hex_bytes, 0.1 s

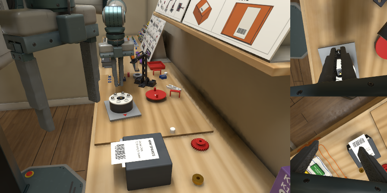R -131 187 306, 0 100 0, 51 0 86, 97. L -111 341 755, 0 100 1, 96 0 28, 10. Camera 433, 0 47 88, 100 0 0

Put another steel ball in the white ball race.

8008008008008008003DE6D48127D87F67F27D0F0C
